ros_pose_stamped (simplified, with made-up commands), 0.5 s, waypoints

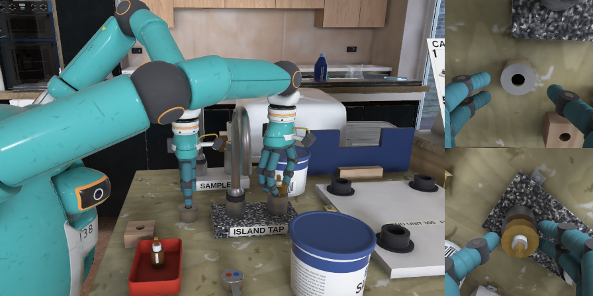R 562 11 1086, 1 0 -100, -77 -64 0, 42, tips 0 -30 146, 12 29 147, -12 29 147. L 358 51 1055, 1 -1 -100, -2 -100 1, 61, tips 0 40 146, 12 -39 147, -12 -39 147. Base. Camera 357 -698 1395, 10 95 -30, 99 -11 0
right_pose: {position: {x: 0.5622, y: 0.0113, z: 1.0860}, orientation: {x: -0.905, y: 0.426, z: -0.002, w: 0.002}}
right_gripper: {position: 0.0421}
right_thumb: {thumb_x: 0.0000, thumb_y: -0.0301, thumb_z: 0.1455}
right_index: {index_x: 0.0115, index_y: 0.0291, index_z: 0.1467}
right_middle: {middle_x: -0.0115, middle_y: 0.0291, middle_z: 0.1471}
left_pose: {position: {x: 0.3583, y: 0.0512, z: 1.0553}, orientation: {x: 1.000, y: -0.010, z: 0.003, w: 0.004}}
left_gripper: {position: 0.0611}
left_thumb: {thumb_x: 0.0000, thumb_y: 0.0396, thumb_z: 0.1459}
left_index: {index_x: 0.0115, index_y: -0.0386, index_z: 0.1467}
left_middle: {middle_x: -0.0115, middle_y: -0.0385, middle_z: 0.1468}
base: {forward: 0.0000, left: 0.0000, turn_left: 0.000}

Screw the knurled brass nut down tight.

right_pose: {position: {x: 0.5603, y: 0.0115, z: 1.0840}, orientation: {x: -0.998, y: -0.065, z: 0.001, w: 0.001}}
right_gripper: {position: 0.0324}
right_thumb: {thumb_x: 0.0000, thumb_y: -0.0251, thumb_z: 0.1455}
right_index: {index_x: 0.0115, index_y: 0.0241, index_z: 0.1467}
right_middle: {middle_x: -0.0115, middle_y: 0.0231, middle_z: 0.1471}
left_pose: {position: {x: 0.3587, y: 0.0510, z: 1.0550}, orientation: {x: 1.000, y: -0.010, z: 0.002, w: 0.004}}
left_gripper: {position: 0.0615}
left_thumb: {thumb_x: 0.0000, thumb_y: 0.0399, thumb_z: 0.1459}
left_index: {index_x: 0.0115, index_y: -0.0389, index_z: 0.1467}
left_middle: {middle_x: -0.0115, middle_y: -0.0389, middle_z: 0.1468}
base: {forward: -0.0007, left: -0.0001, turn_left: 0.000}
